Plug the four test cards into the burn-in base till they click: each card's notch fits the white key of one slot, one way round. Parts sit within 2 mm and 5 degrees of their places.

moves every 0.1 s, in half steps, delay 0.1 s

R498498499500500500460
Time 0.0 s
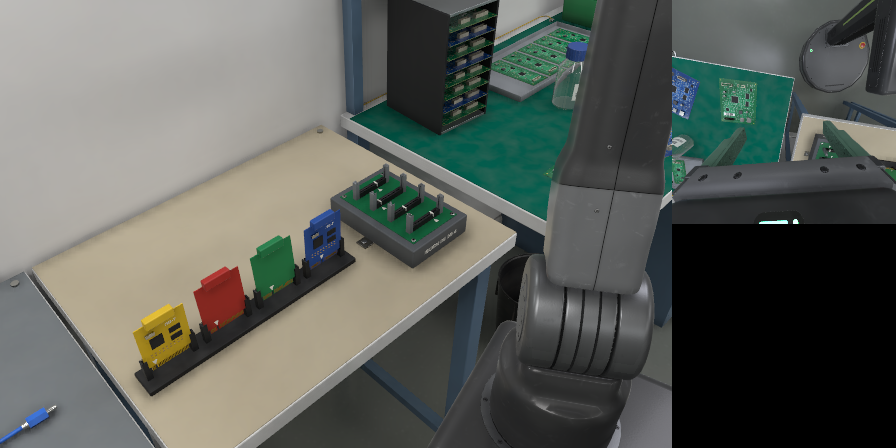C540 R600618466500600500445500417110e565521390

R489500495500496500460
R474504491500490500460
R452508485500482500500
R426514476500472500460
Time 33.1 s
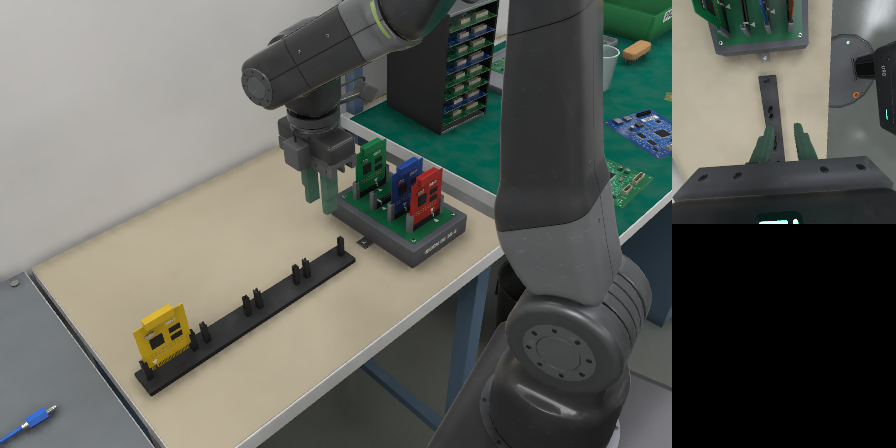C540 R486640430500600501567500425028e533521378

R414504442
R415504443
R415504443
R414504442
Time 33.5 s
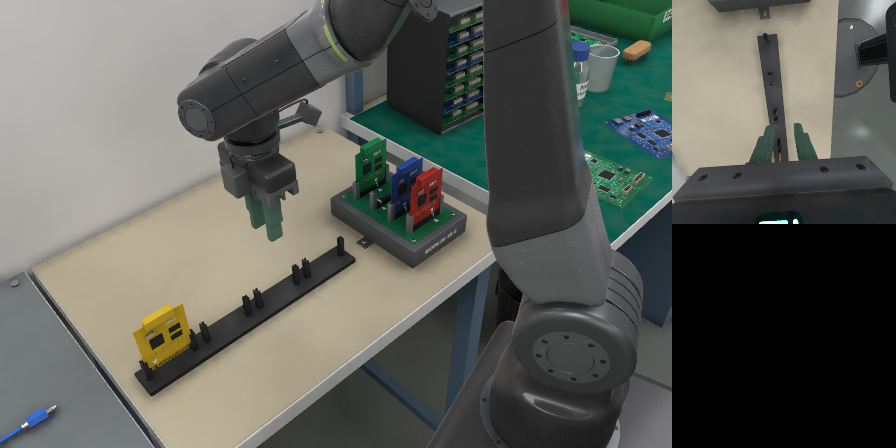C540 R467641418500600501566500425028e525523376

R414504442
R415504443
R417506444
R422514448
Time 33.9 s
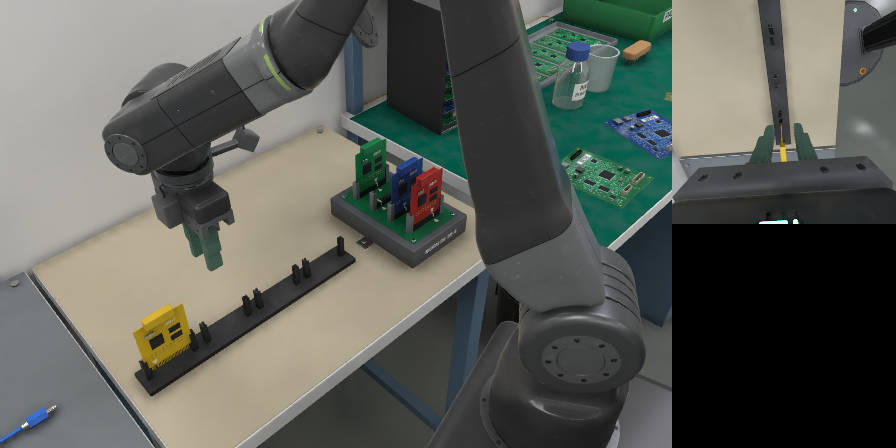C540 R448642405500600501566500425028e514527372

R431524452
R454526469
R479524485
R495514494
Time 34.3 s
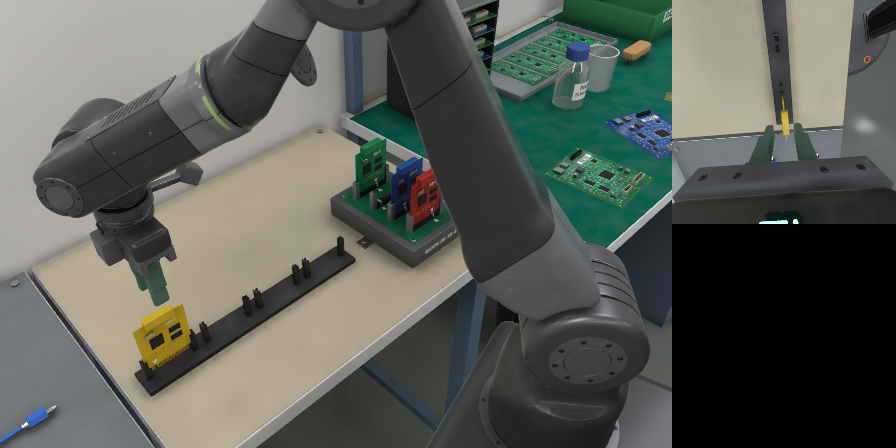C540 R433646395501600500567500425028e503532369

R501504498
hold
hold
hold
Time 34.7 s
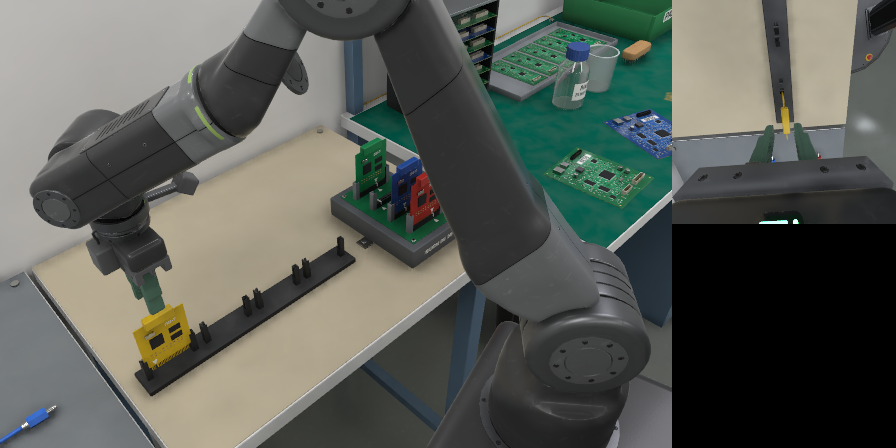C540 R432648394500600500567500425028e501533369

hold
R504498501
R506498502
hold
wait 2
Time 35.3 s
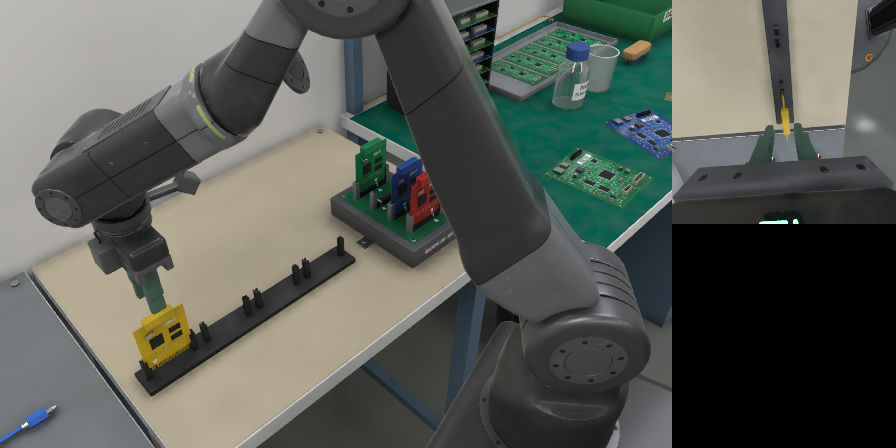C540 R432648394500600500567500425028e501533369

R502514501
R503532502
R503542502
R503540500
R503530500
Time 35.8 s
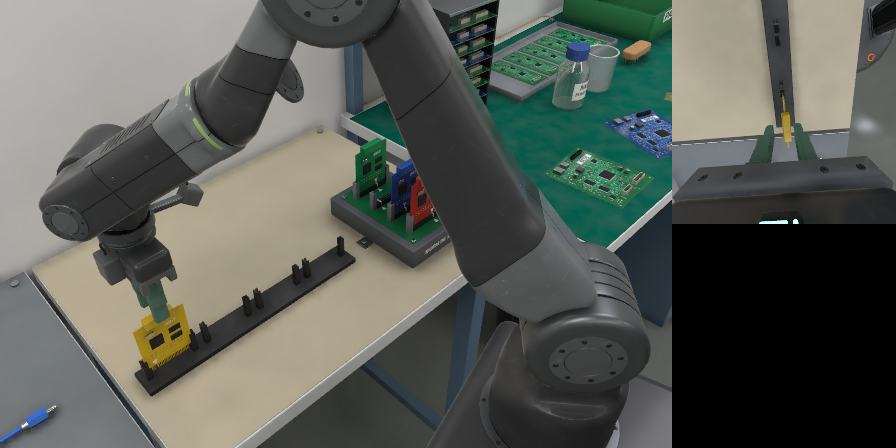C540 R432654395500600500567500425028e498535370

R503518500
hold
hold
R503498500500500500472
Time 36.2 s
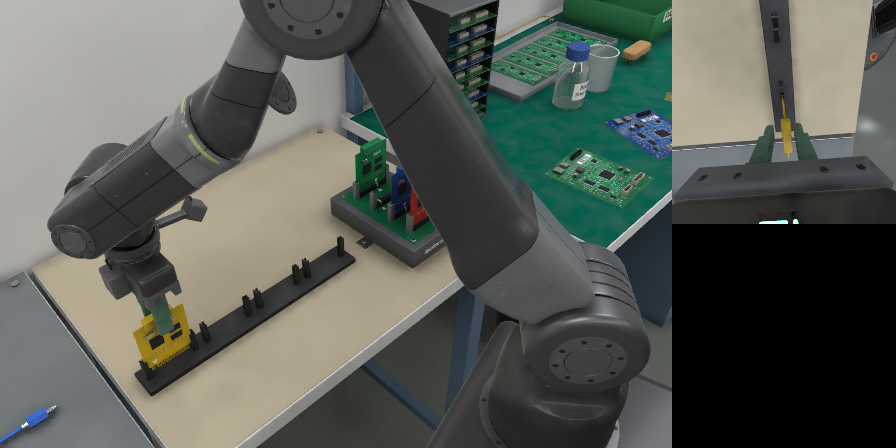C540 R432659395500600500567500425028e495537370

hold
hold
hold
hold
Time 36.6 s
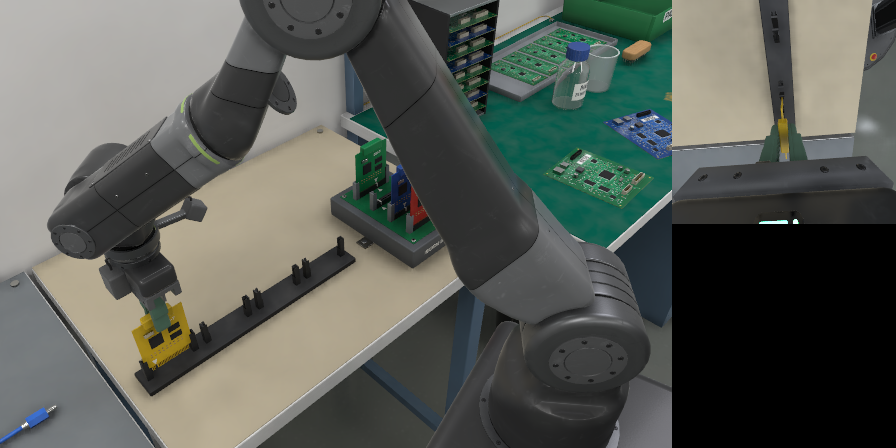C540 R432659394500600500567500425011e495537370

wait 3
R502484501
R502464501
R506436505
R515416511
R535420530
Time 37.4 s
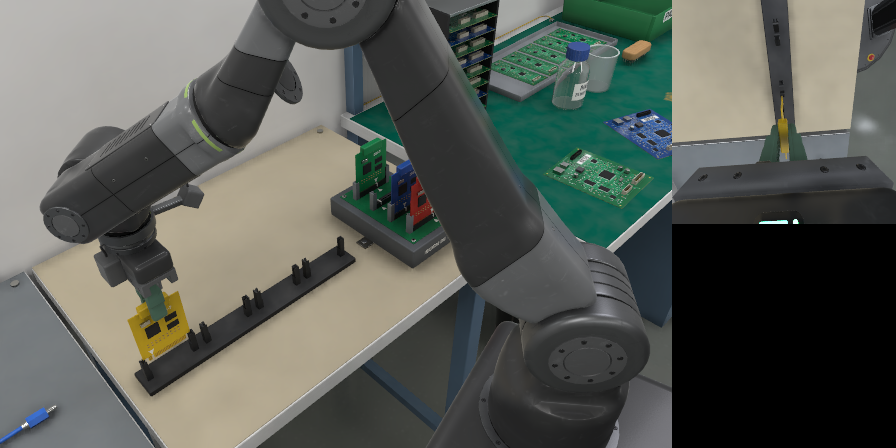C540 R432652395500600500567500425011e500534370

R556436553
R569462565
R575482570
R576492572
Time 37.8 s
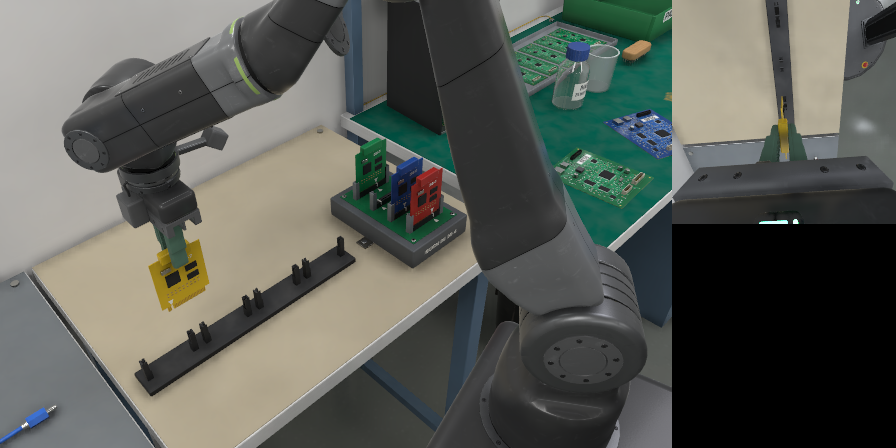C540 R443638405500600500567500425011e513527372

R578494574
R580496573
R579498572
R578498574
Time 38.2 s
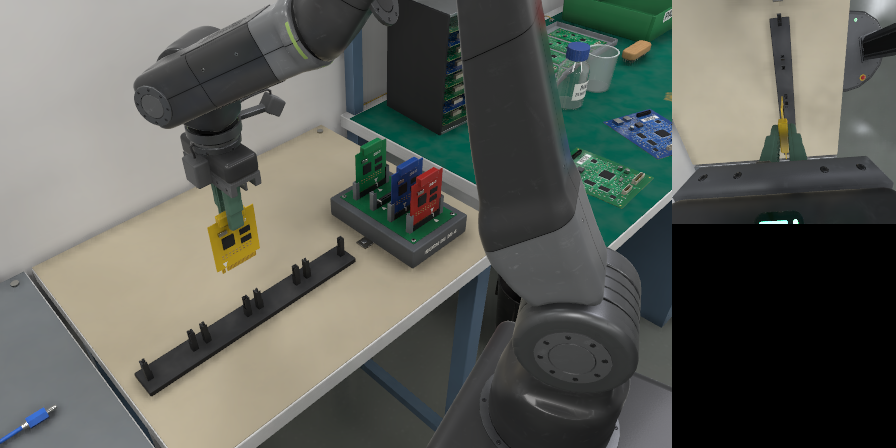C540 R460637421500600500566500425011e521524378

R578498574
R576496572
R576496572
R578496574
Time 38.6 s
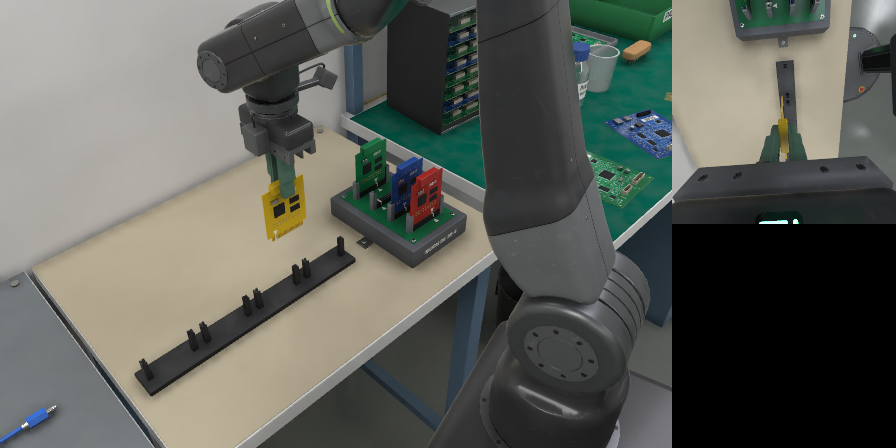C540 R477636438500600500567500425011e528523383

R578498574
R577498571
R576498572
R576498572
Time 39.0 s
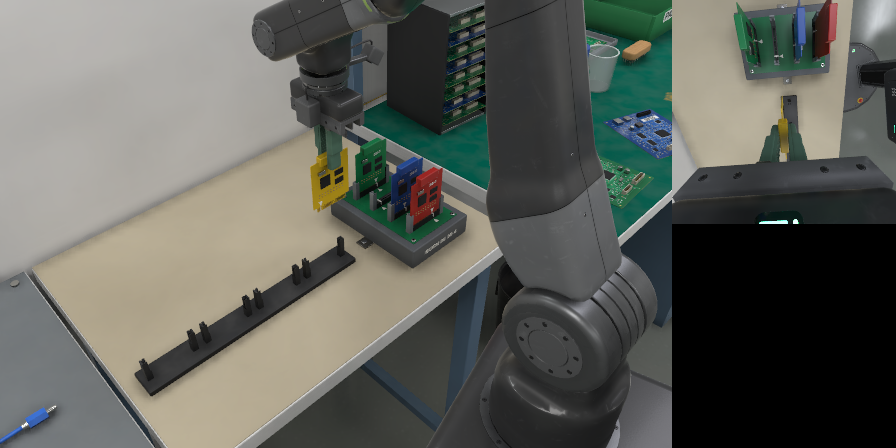C540 R492636452500600500567500425011e532524390

R576500572
R574508569
R567516561
R544522542
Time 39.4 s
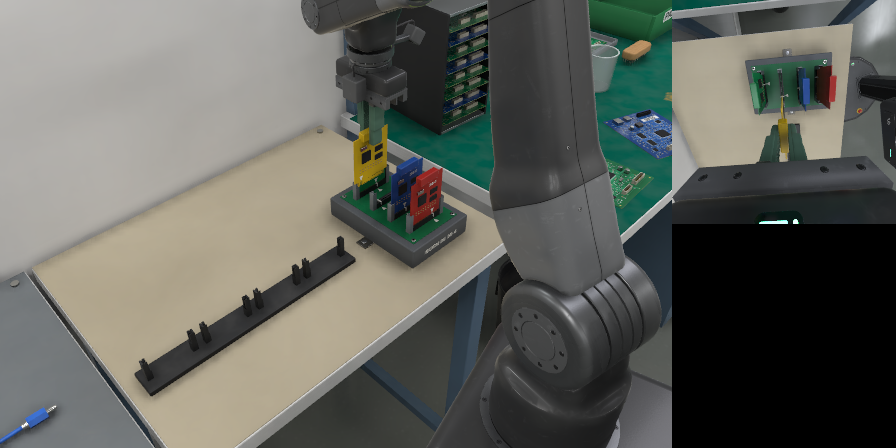C540 R510637471500600500567500425011e535526399

R520524520
R506514505
hold
hold
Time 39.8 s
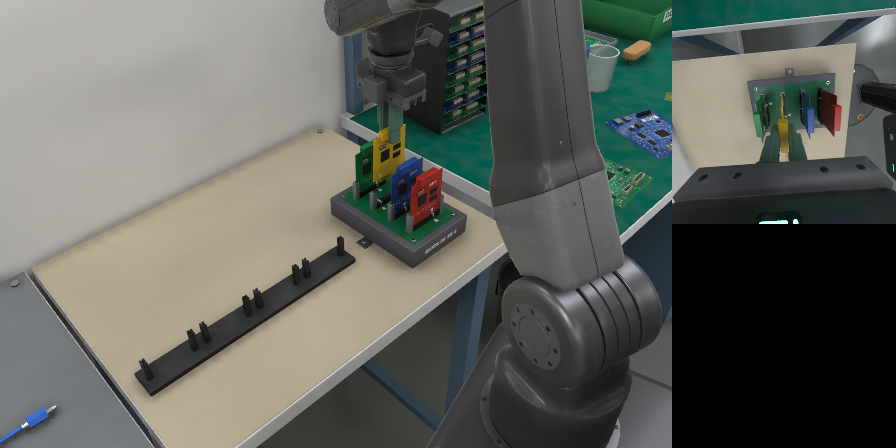C540 R517641477500600500567500425011e536528405

hold
R500500497
R500504497
R501512496498500499500
R501520496
